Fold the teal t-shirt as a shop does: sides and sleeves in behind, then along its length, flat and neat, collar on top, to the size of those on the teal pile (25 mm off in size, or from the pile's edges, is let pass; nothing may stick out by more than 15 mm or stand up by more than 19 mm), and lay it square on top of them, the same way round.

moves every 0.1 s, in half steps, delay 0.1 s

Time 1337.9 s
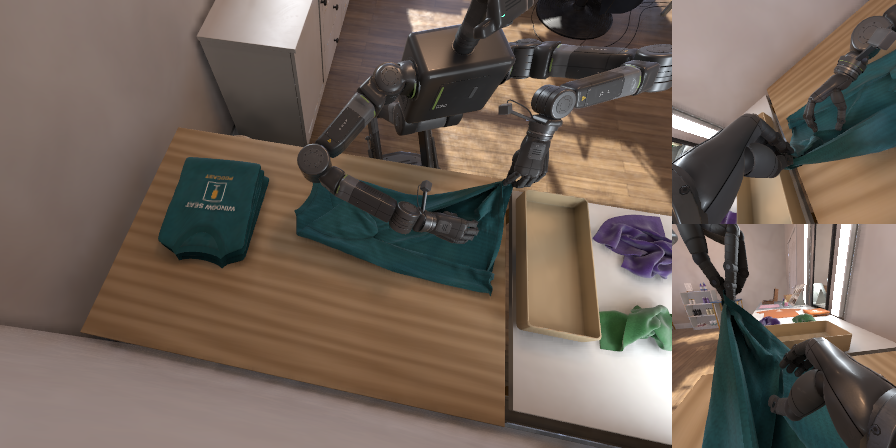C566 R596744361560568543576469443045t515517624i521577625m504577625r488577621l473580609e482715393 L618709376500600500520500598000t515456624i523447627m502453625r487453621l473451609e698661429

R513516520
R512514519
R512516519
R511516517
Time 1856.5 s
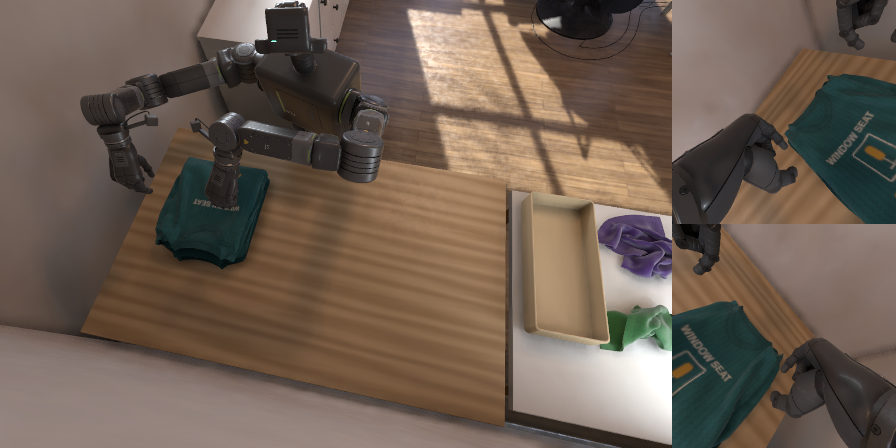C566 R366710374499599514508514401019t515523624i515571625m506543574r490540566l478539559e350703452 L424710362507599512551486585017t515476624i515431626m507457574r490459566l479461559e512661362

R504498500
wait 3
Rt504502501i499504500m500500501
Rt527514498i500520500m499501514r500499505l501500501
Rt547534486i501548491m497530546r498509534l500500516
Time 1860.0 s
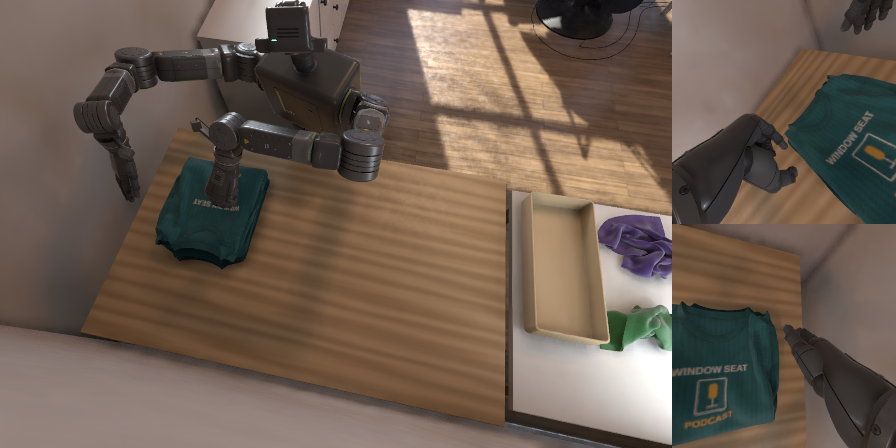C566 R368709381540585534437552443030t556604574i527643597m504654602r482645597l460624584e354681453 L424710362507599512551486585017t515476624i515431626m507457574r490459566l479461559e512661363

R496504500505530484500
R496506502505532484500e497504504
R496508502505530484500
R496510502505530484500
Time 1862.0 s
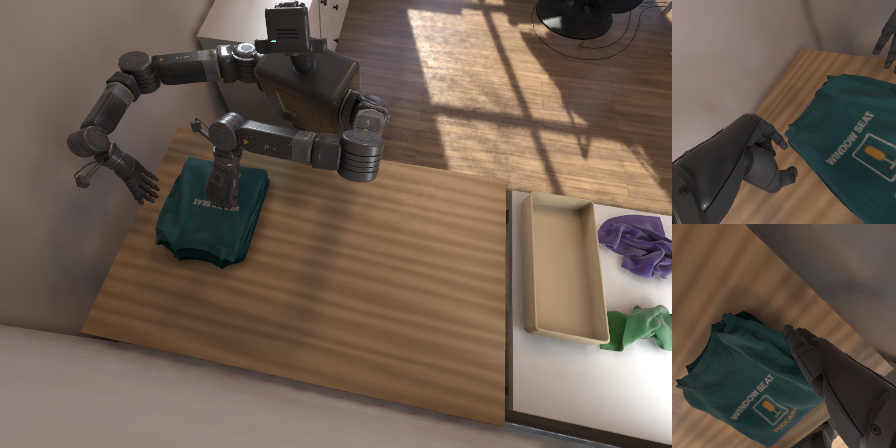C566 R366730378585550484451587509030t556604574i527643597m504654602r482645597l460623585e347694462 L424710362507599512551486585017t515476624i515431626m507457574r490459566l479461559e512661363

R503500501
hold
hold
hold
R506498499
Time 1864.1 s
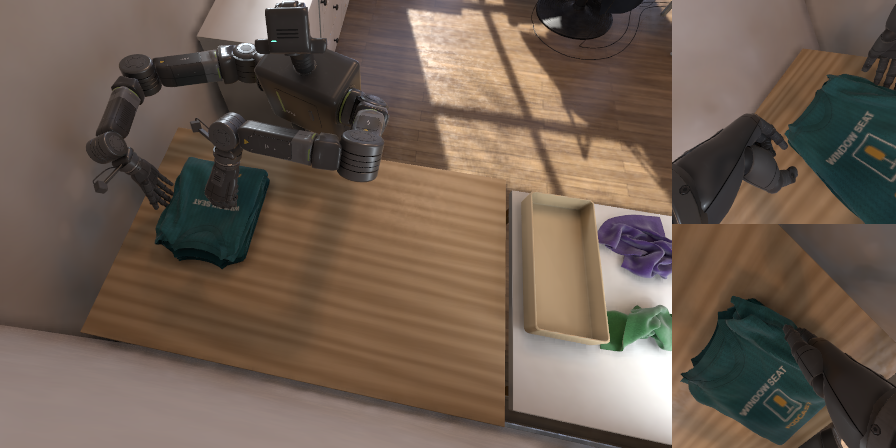C566 R376732375585550483451587510030t556604574i527643597m504654602r482645597l460623585e347695460 L424710362507599512551486585017t515476624i515431626m507457574r490459566l479461559e512661363

hold
hold
hold
Rm500499501
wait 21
Rm500499500
hold
hold
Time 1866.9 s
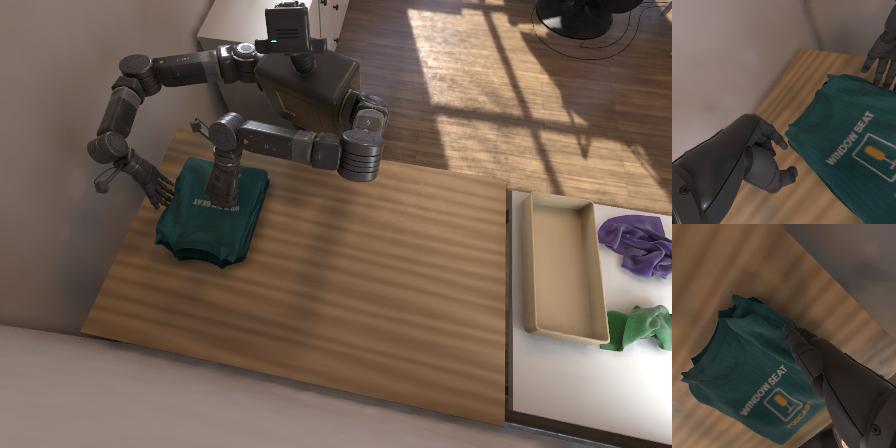C566 R377732375585550483451587510030t556604574i527643597m504653602r482645597l460623585e347695460 L424710362507599512551486585017t515476624i515431626m507457574r490459566l479461559e512661363

hold
Rm500499501
hold
Rm500499502
hold
Rm500500501
hold
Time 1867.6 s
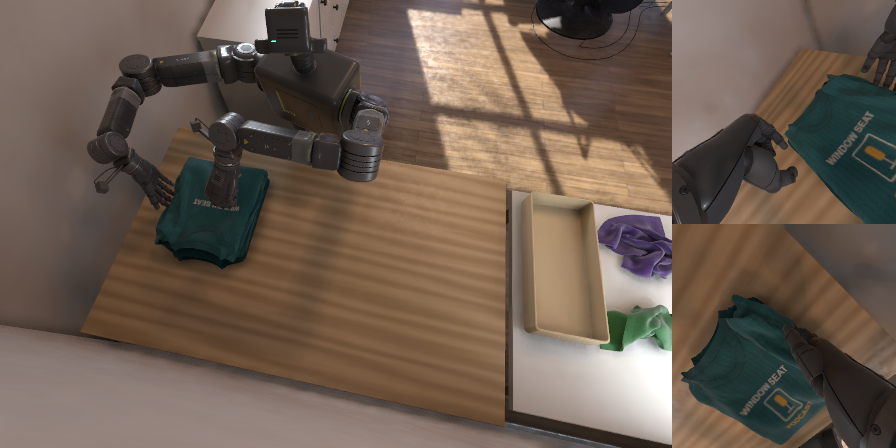C566 R377732375585550483451587510030t556604574i527643597m504653602r482645597l460623585e347695460 L424710362507599512551486585017t515476624i515431626m507457574r490459566l479461559e512661363

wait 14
Rm499500500
hold
hold
hold
Rm501500500
hold
hold
hold
hold
hold
hold
hold
Rm500499501
hold
hold
hold
hold
hold
hold
hold
hold
hold
hold
hold
hold
Rm499500500
hold
hold
hold
hold
hold
hold
Rm500500501
hold
Rm501499501
Rm501500499
hold
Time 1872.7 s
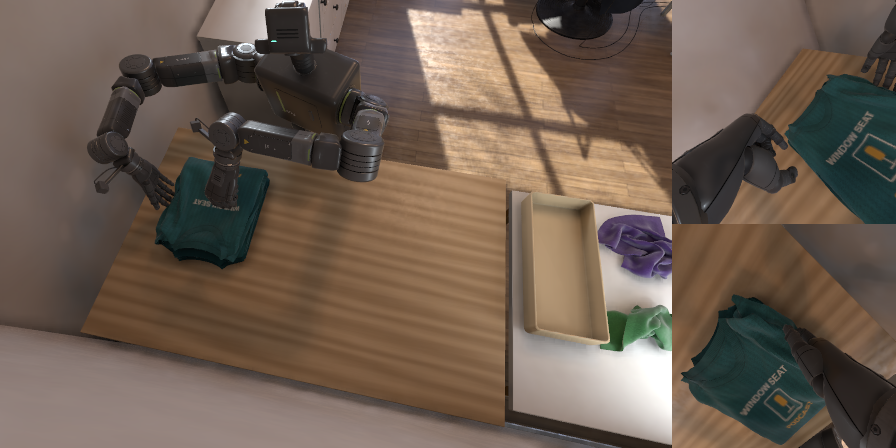C566 R377732375585550483451587510030t556604574i527643597m504654602r482645597l460623585e347695460 L424710362507599512551486585017t515476624i515431626m507457574r490459566l479461559e512661363

Rm500499500
hold
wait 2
Rm500500501
hold
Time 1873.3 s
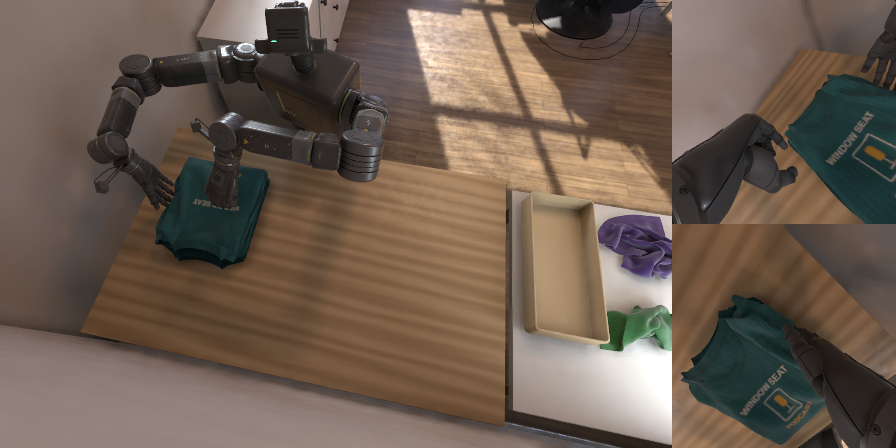C566 R377732375585550483451587510030t556604574i527643597m504653601r482645597l460623585e347695460 L424710362507599512551486585017t515476624i515431626m507457574r490459566l479461559e512661363

hold
hold
Rm500499501
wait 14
Rm500500501
hold
hold
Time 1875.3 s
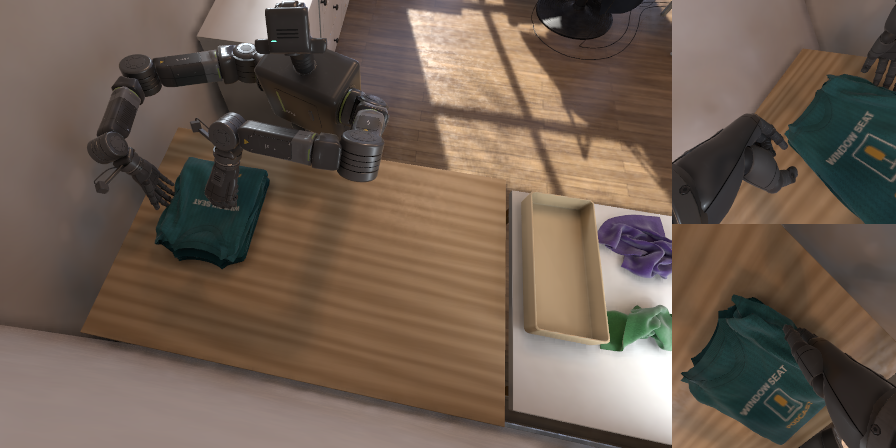C566 R377732375585550483451587510030t556604574i527643597m504654602r482645597l460623585e347695460 L424710362507599512551486585017t515476624i515431626m507457574r490459566l479461559e512661363

Rm500501499
Rm500502497
hold
hold
Rm500502497
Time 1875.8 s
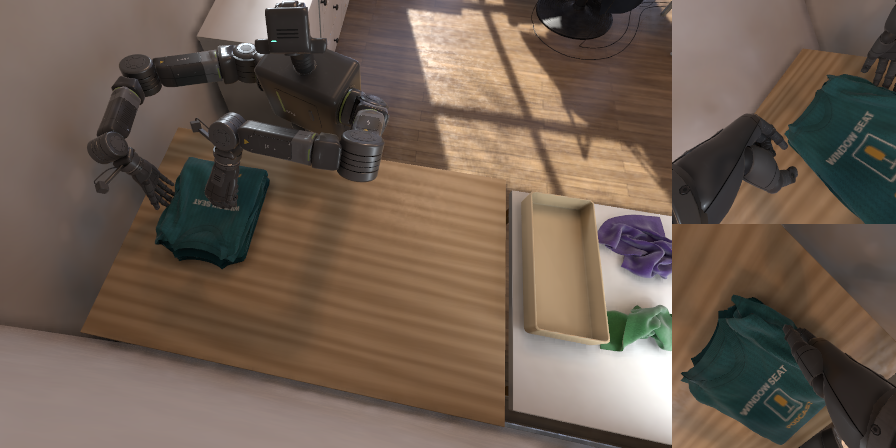C566 R377732375585550483451587510030t556604574i527643597m504654602r482645597l460623585e347695460 L424710362507599512551486585017t515476624i515431626m507457574r490459566l479461559e512661363

hold
Rm500502496
Rm500502496
Rm500502495
hold
Rm500503494
Rm500499500
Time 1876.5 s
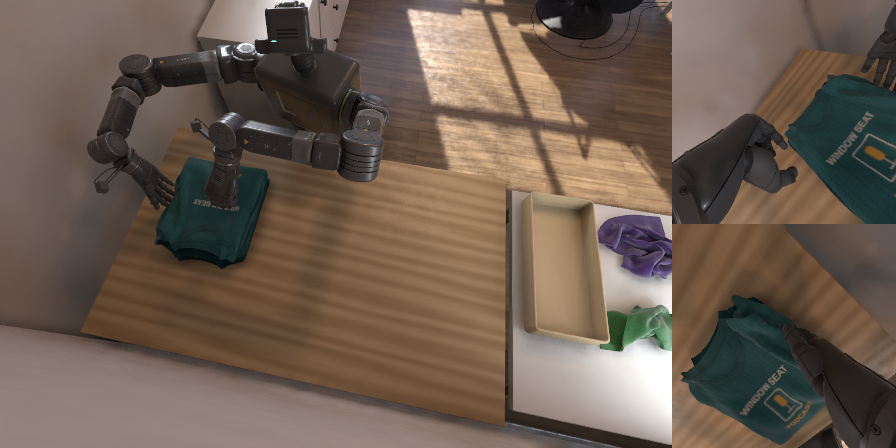C566 R377732375585550483451587510030t556604574i527643597m504655600r482645597l460623585e347695460 L424710362507599512551486585017t515476624i515431626m507457574r490459566l479461559e512661363

Rm500499502
Rm500499503
Rm500499503
Rm500498503
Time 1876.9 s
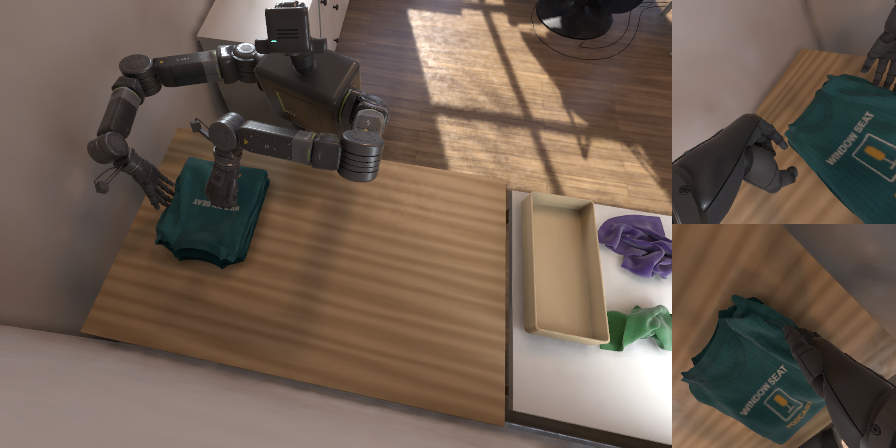C566 R377732375585550483451587510031t556604574i527643597m504655599r482645597l460623585e347695460 L424710362507599512551486585017t515476624i515431626m507457574r490459566l479461559e512661363

hold
hold
Rm500499501
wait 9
Rm500500501
hold
hold
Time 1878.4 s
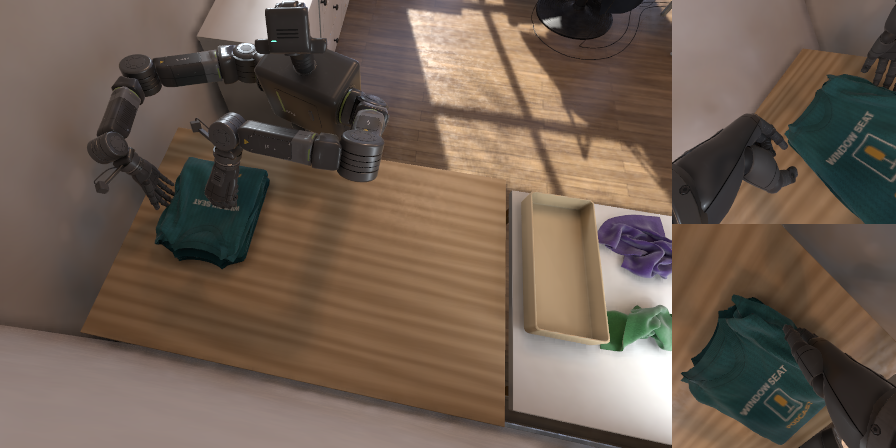C566 R377732375585550483451587510030t556604574i527643597m504654602r482645597l460623585e347695460 L424710362507599512551486585017t515476624i515431626m507457574r490459566l479461559e512661363

hold
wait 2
Rm500499500
Rm500500499
hold
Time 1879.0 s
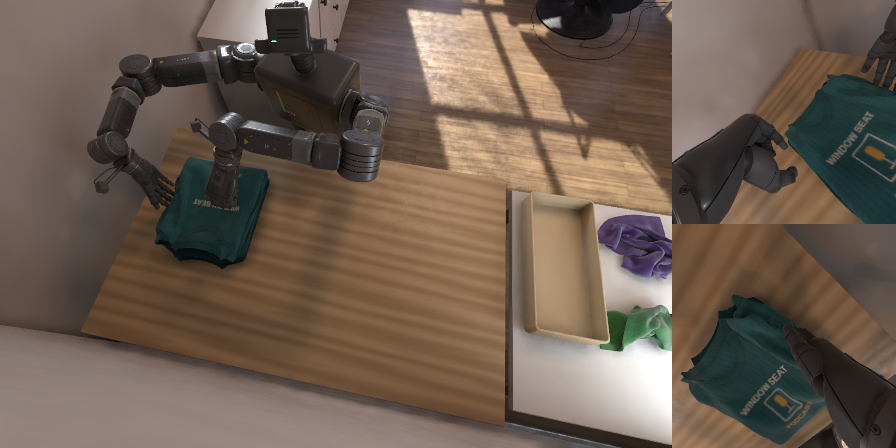C566 R377732375585550483451587510030t556604574i527643597m504653602r482645597l460623585e347695460 L424710362507599512551486585017t515476624i515431626m507457574r490459566l479461559e512661363

hold
hold
hold
Rm500499501
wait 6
Rm500499501
hold
hold
Rm500500501
hold
hold
hold
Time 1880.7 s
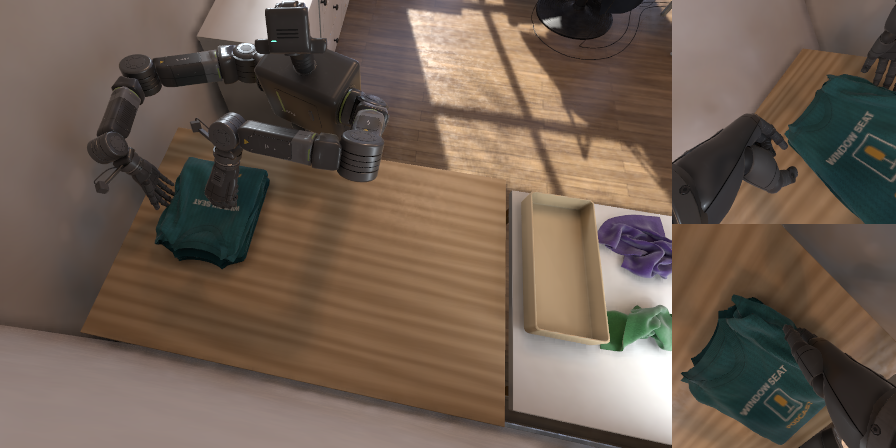C566 R377732375585550483451587510030t556604574i527643597m504654602r482645597l460623585e347695460 L424710362507599512551486585017t515476624i515431626m507457574r490459566l479461559e512661363

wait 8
Rm500499500
hold
hold
hold
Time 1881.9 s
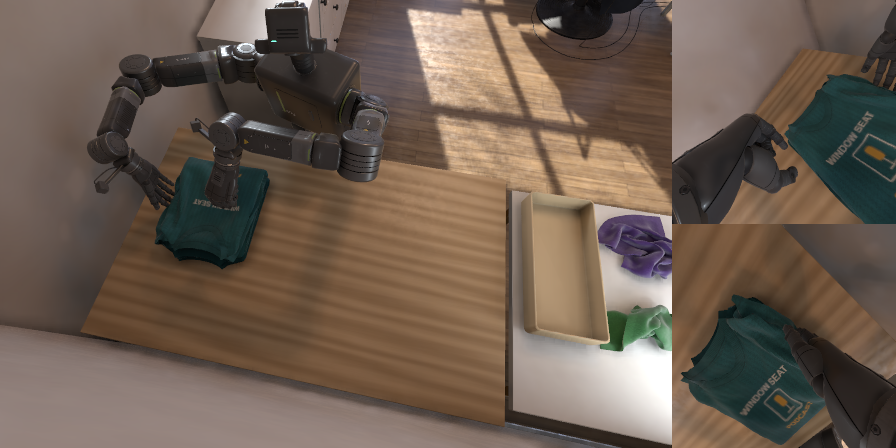C566 R377732375585550483451587510030t556604574i527643597m504653602r482645597l460623585e347695460 L424710362507599512551486585017t515476624i515431626m507457574r490459566l479461559e512661363

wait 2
R493496504
R482496505
R478498505
R479498502m500501500
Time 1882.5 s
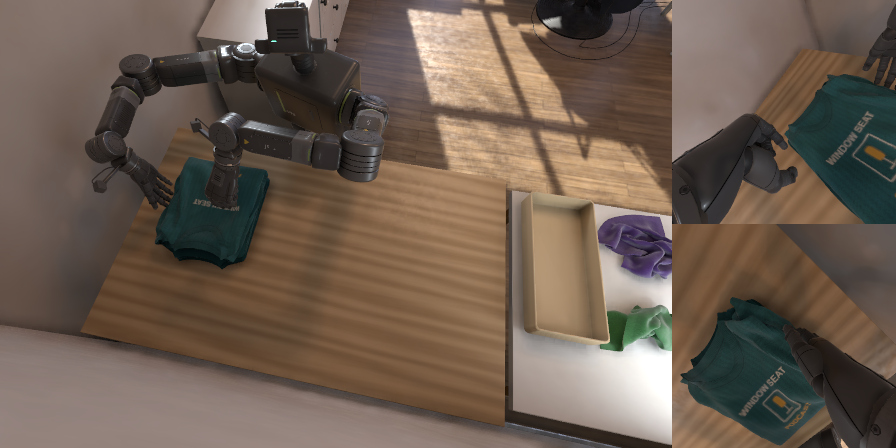C566 R375732376585550483451587510029t556604574i527643597m504653602r482645597l460623585e347695461 L424710362507599512551486585017t515476624i515431626m507457574r490459566l479461559e512661363

R481498499e502496495
R487498493e504490491
R490496485e507496483
R491496480
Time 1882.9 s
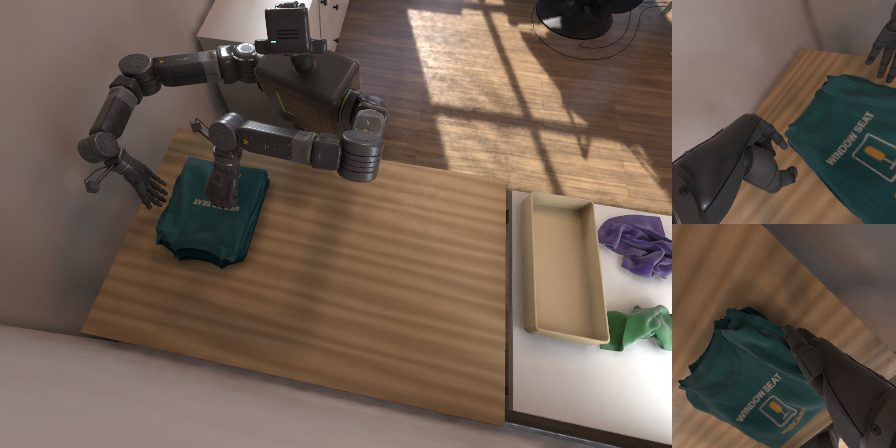C566 R370732375585549483452587510030t556604574i527643597m504654602r482645597l460623585e347695460 L424710362507599512551486585017t515476624i515431626m507457574r490459566l479461559e512661363

R489498474
R489498470
R489498467
R491498466
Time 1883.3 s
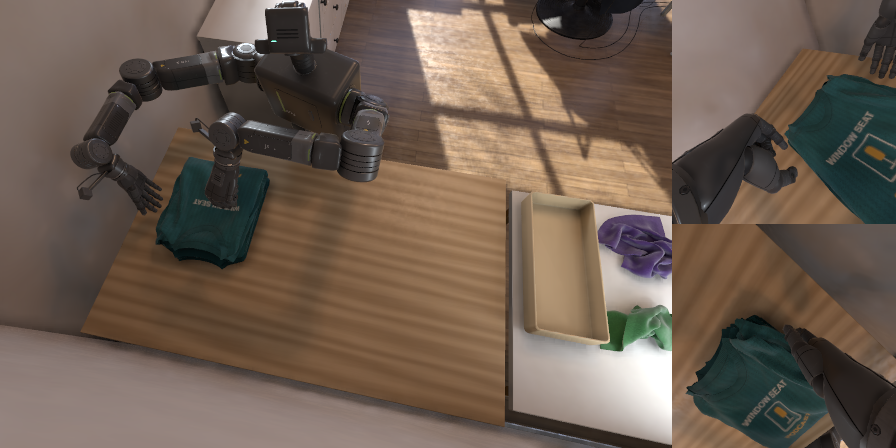C566 R367732370585549483452587510030t556604574i527643597m504654602r482645597l460623585e350695454 L424710362507599512551486585017t515476624i515431626m507457574r490459566l479461559e512661363

R495498469
R496496475
R499496485
hold
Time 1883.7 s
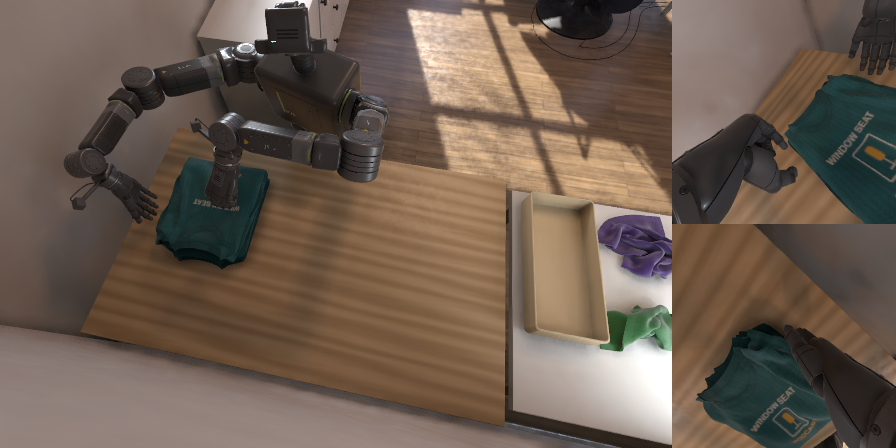C566 R365732362585549483452587510030t556604574i527643597m504654602r482645597l460623585e354695445 L424710362507599512551486585017t515476624i515431626m507457574r490459566l479461559e512661363

hold
hold
R512498498
R524498494
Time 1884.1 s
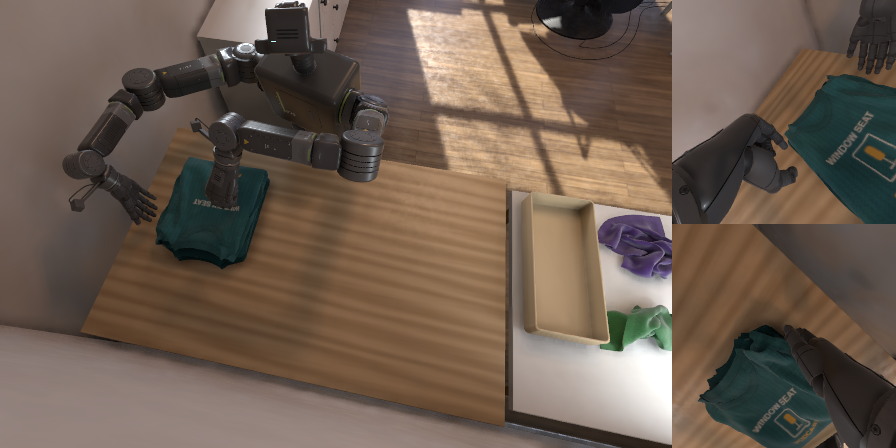C566 R365732362585550483451587510030t556604574i527643597m504654602r482645597l460623585e354695445 L424710362507599512551486585017t515476624i515431626m507457574r490459566l479461559e512661363

R528496494
R525496496
R523496497
R521498498
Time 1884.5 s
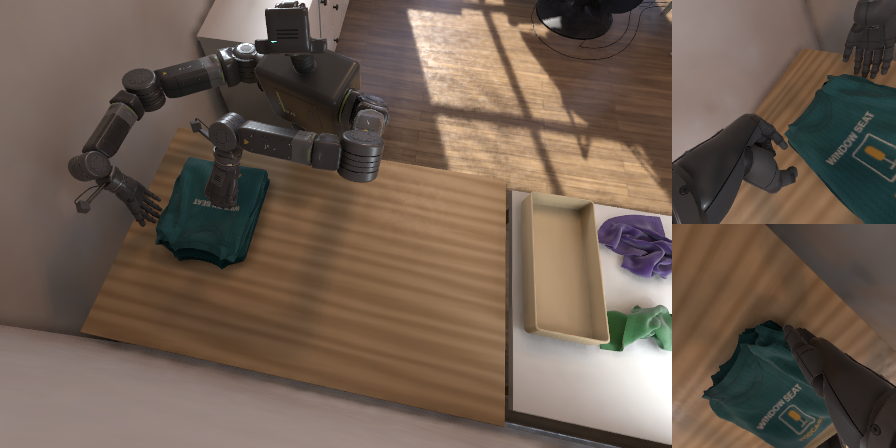C566 R370732361585550483451587510030t556604574i527643597m504654602r482645597l460623585e354695445 L424710362507599512551486585017t515476624i515431626m507457574r490459566l479461559e512661363

R517498498
R515496499
R515496499
R513496500
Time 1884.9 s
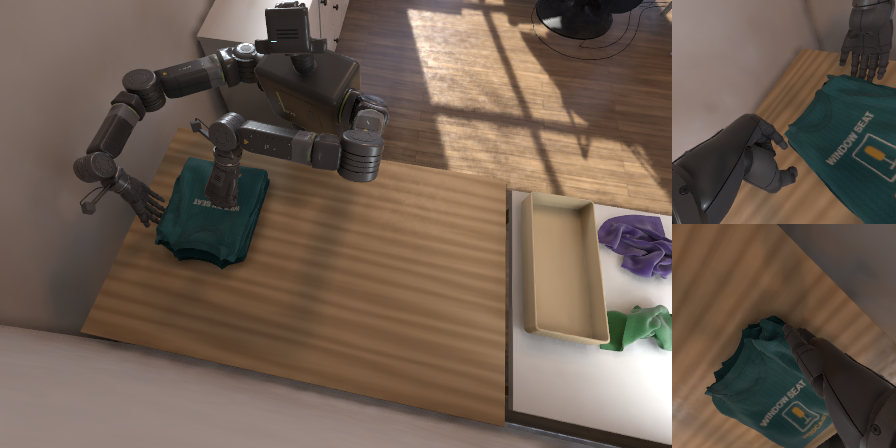C566 R373732360585550483451587510030t556604574i527643597m504654602r482645597l460623585e354695445 L424710362507599512551486585017t515476624i515431626m507457574r490459566l479461559e512661363

R513496500e503494496
R511494499e504492498
R509494500
R509496500m500499501
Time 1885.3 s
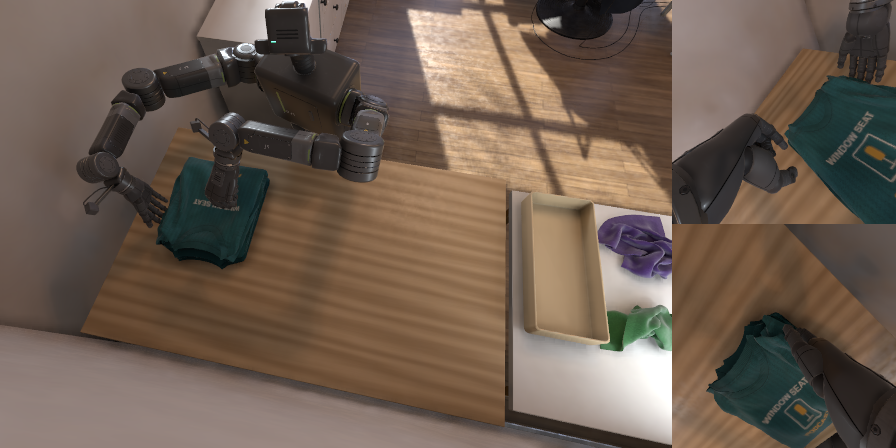C566 R375731360585550483451587510030t556604574i527643597m504654601r482645597l460623585e354694445 L424710362507599512551486585017t515476624i515431626m507457574r490459566l479461559e512661363

hold
hold
hold
R501498502
R496498502
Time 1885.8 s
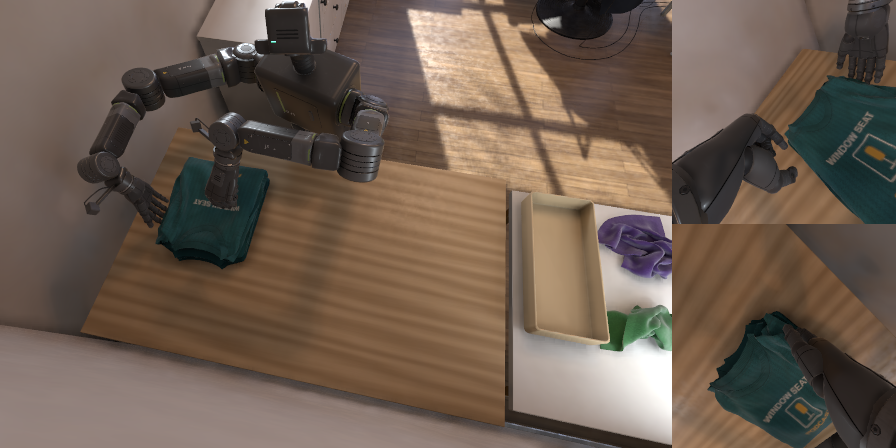C566 R376731360585550483451587510030t556604574i527643597m504654602r482645597l460623585e354694444 L424710362507599512551486585017t515476624i515431626m507457574r490459566l479461559e512661363

R490498503m500499500
R487498505
R483500507
R481500508m500501500
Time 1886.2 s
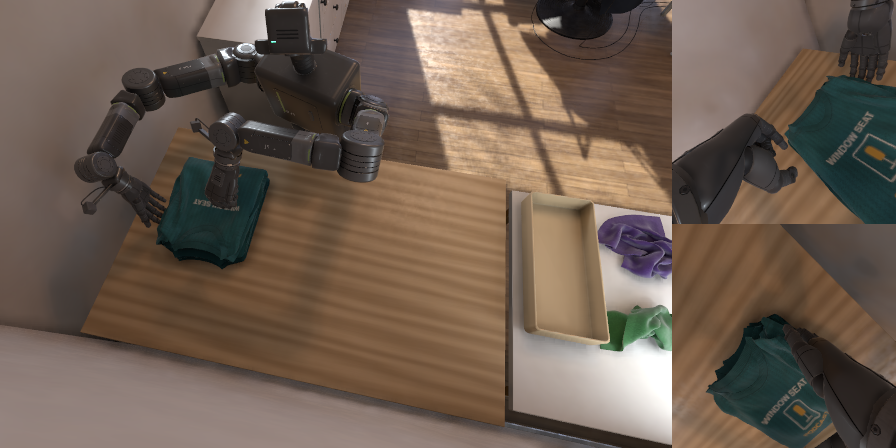C566 R373731360585550483451587510029t556604574i527643597m504653602r482645597l460623585e354694445 L424710362507599512551486585017t515476624i515431626m507457574r490459566l479461559e512661363

R482498509
R487498518
R489498526
R493498533
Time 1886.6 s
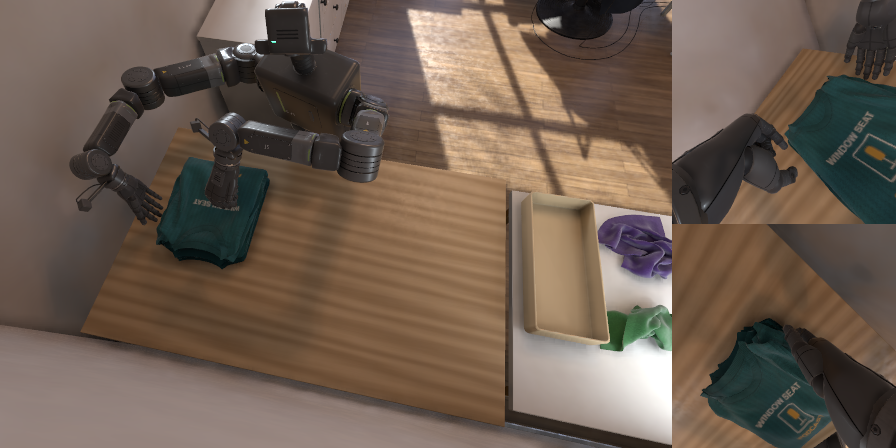C566 R369732364585549483451587510030t556604574i527643597m504654602r482645597l460623585e352695448 L424710362507599512551486585017t515476624i515431626m507457574r490459566l479461559e512661363

R496498536
R499498532
R504498529
R508498528
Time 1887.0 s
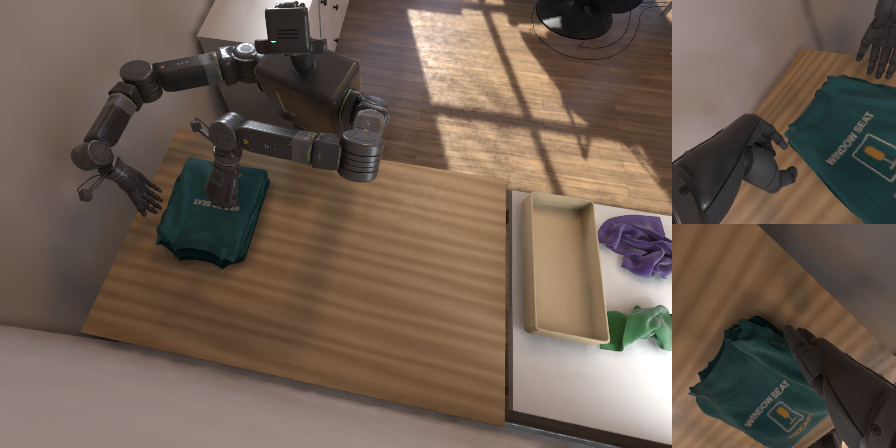C566 R368732370585550483451587510030t556604574i527643597m504654602r482645597l460623585e350695454 L424710362507599512551486585017t515476624i515431626m507457574r490459566l479461559e512661363

R508496528
R507496526
R509498525e493496522
hold
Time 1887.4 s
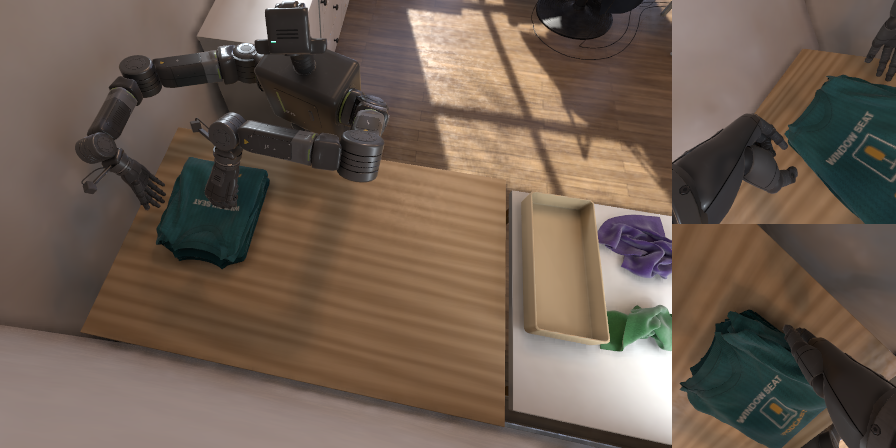C566 R369732375585550483451587510030t556604574i527643597m504654602r482645597l460623585e347696460 L424710362507599512551486585017t515476624i515431626m507457574r490459566l479461559e512661363

hold
R503498501
hold
hold
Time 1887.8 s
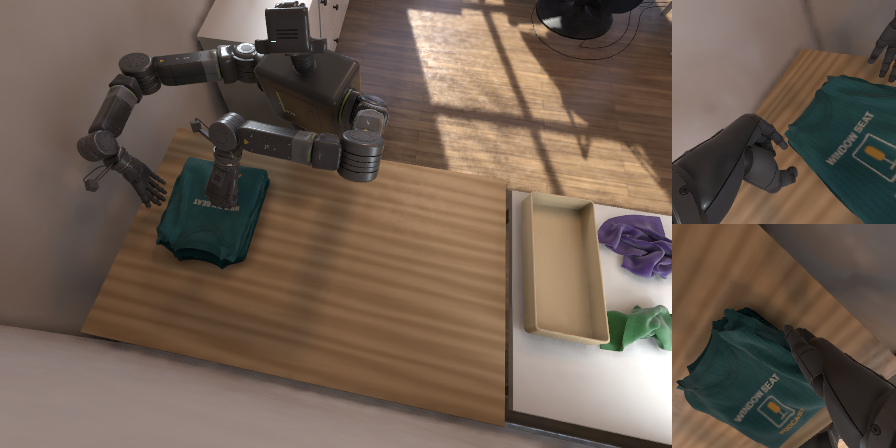C566 R370732377585550483451587510030t556604574i527643597m504654602r482645597l460623585e347695461 L424710362507599512551486585017t515476624i515431626m507457574r490459566l479461559e512661363

R509498500
R515498499
R520496499
R519496497
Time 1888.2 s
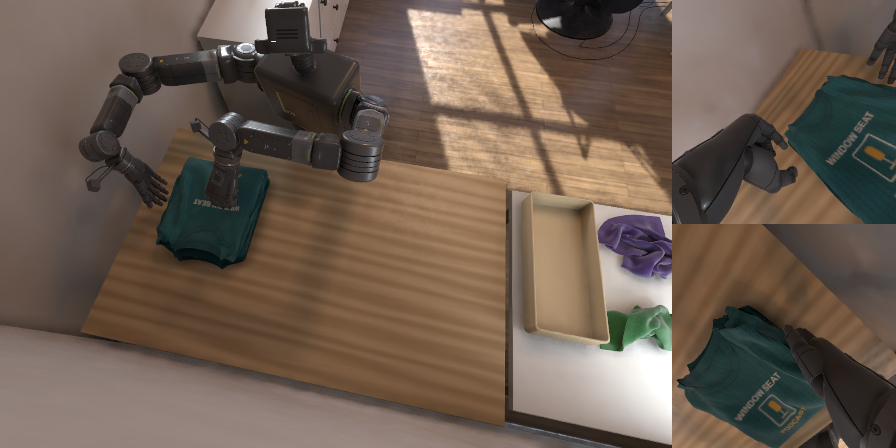C566 R371732376585549483452587510030t556604574i527643597m504654602r482645597l460623585e347695461 L424710362507599512551486585017t515476624i515431626m507457574r490459566l479461559e512661363

R519496497
R520498499
R520496499
R517496498
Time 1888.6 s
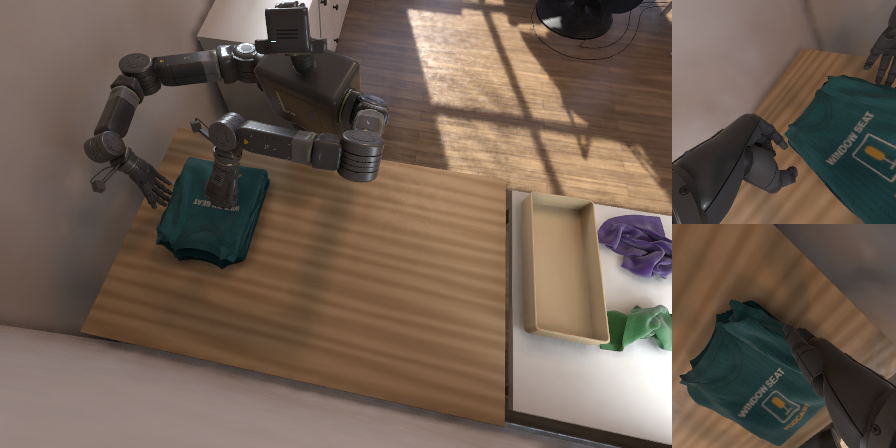C566 R375732376585550483451587510030t556604574i527643597m504654602r482645597l460623585e347695461 L424710362507599512551486585017t515476624i515431626m507457574r490459566l479461559e512661363

R514496497
R512496498
R513496500
R513494500m500499500
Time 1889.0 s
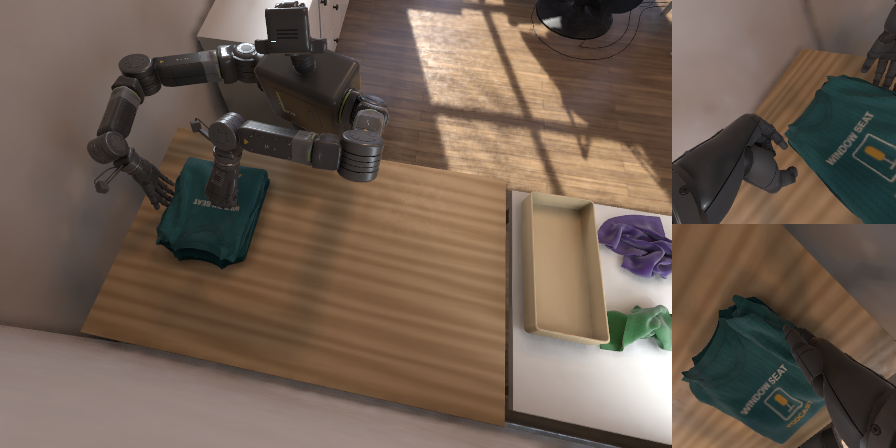C566 R378732375585550483451587510030t556604574i527643597m504654601r482645597l460623585e347695460 L424710362507599512551486585017t515476624i515431626m507457574r490459566l479461559e512661363

R511496499m500499500
R509496500500500500500m500498502
hold
Rm500497504
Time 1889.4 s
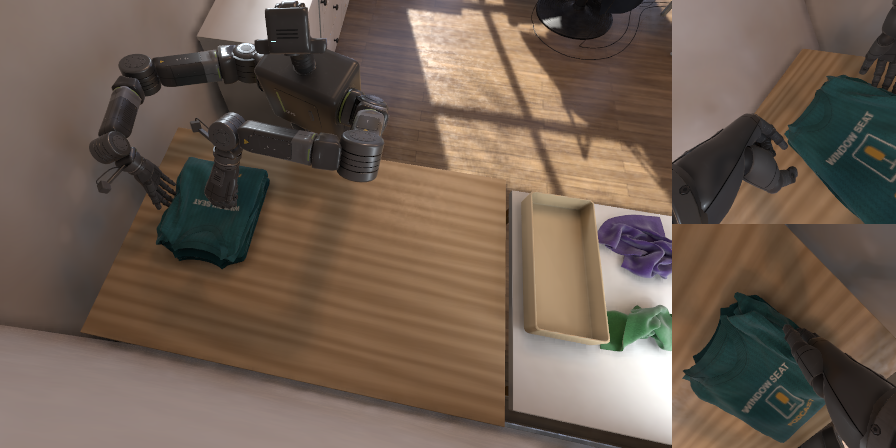C566 R379731375585550483451587510031t556604574i527643597m504655599r482645597l460623585e348694460 L424710362507599512551486585017t515476624i515431626m507457574r490459566l479461559e512661363

Rm500496504
R503498501m500496504
R498498501m500496504
R492498502m500497504
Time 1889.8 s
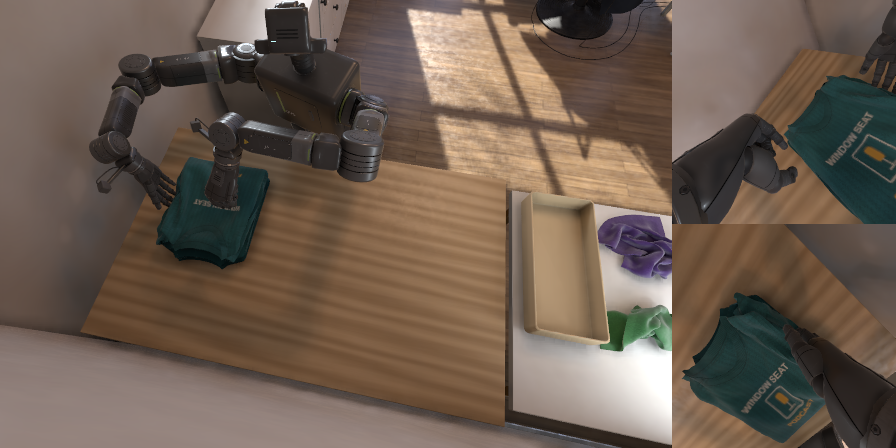C566 R378731375585550483451586510030t556604574i527643597m505654601r482645597l460623585e348694460 L424710362507599512551486585017t515476624i515431626m507457574r490459566l479461559e512661363

R487498505
R484500504
R483500507m500501499
R485498510m500502498
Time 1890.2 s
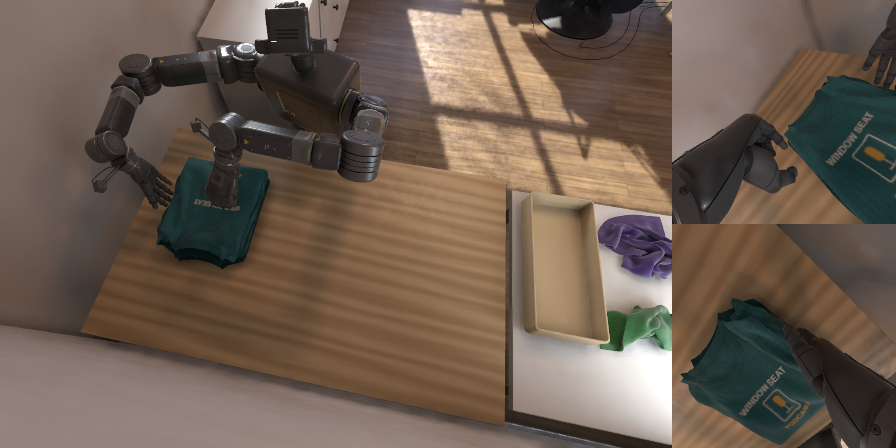C566 R375732376585550483451587510029t556604574i527643597m504651604r482645597l460623585e347695461 L424710362507599512551486585017t515476624i515431626m507457574r490459566l479461559e512661363

R487498518
R488500524m500501499
R490500532
R495498534
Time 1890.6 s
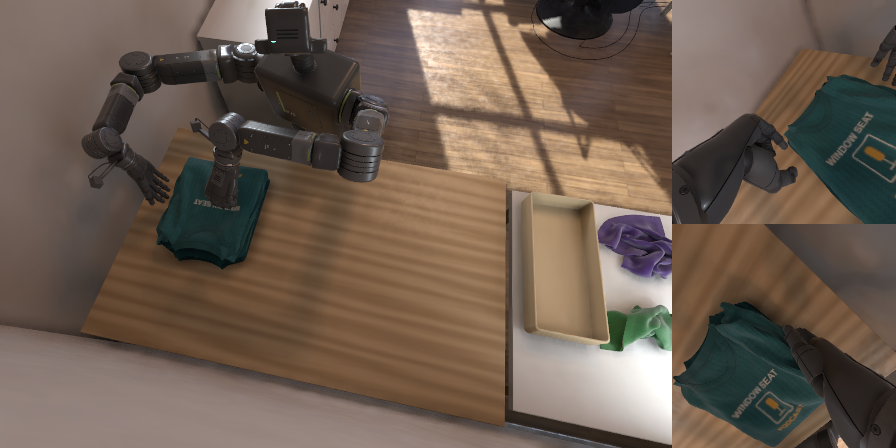C566 R372732380585550483451587510030t556604574i527643597m504653602r482645597l460623585e346696464 L424710362507599512551486585017t515476624i515431626m507457574r490459566l479461559e512661363

R501498531e494496528
R503498528
R507498526
R507498526
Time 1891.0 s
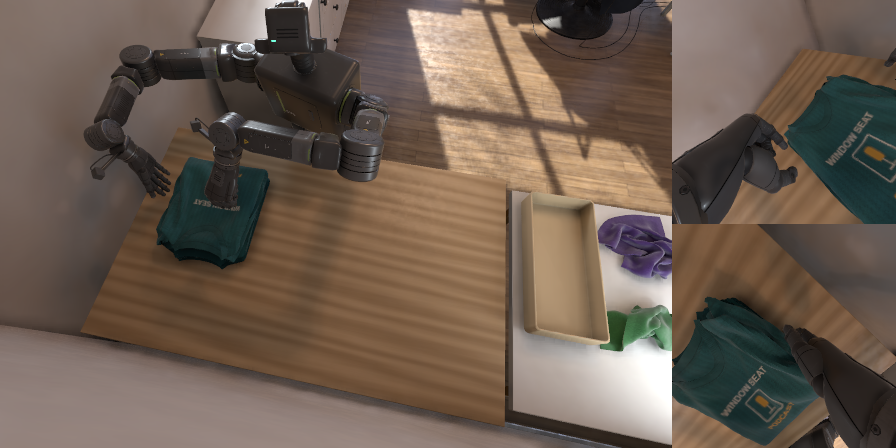C566 R372732387585550483451587510030t556604574i527643597m504653602r482645597l460623585e345696472 L424710362507599512551486585017t515476624i515431626m507457574r490459566l479461559e512661363

R507496526
R509496525
hold
R505498504
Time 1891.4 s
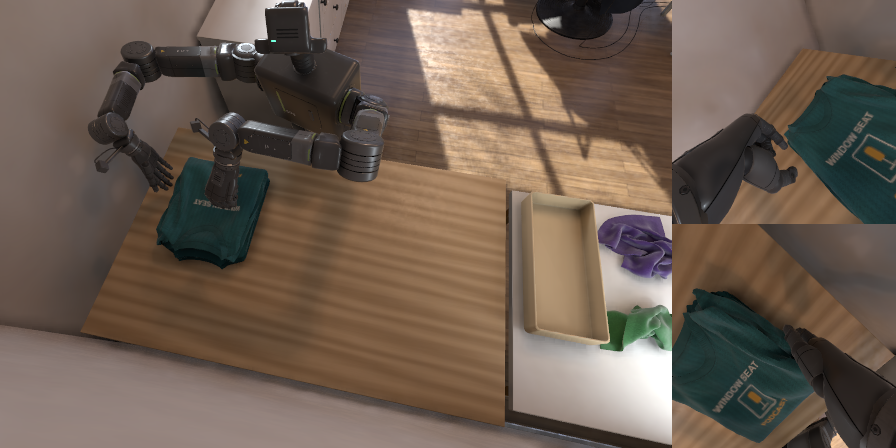C566 R373732391585550483451587510030t556604574i527643597m504653602r482645597l460623585e344696476 L424710362507599512551486585017t515476624i515431626m507457574r490459566l479461559e512661363

R503498501
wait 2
R509496500
R515496499
R519498497
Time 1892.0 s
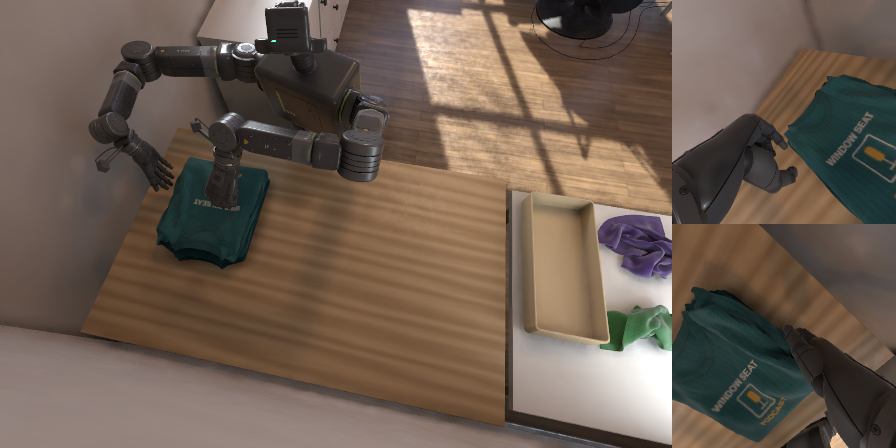C566 R373732391585550483451587510030t556604574i527643597m504653602r482645597l460623585e344696476 L424710362507599512551486585017t515476624i515431626m507457574r490459566l479461559e512661363

R519498497
R520498499
R520496499
R519496497
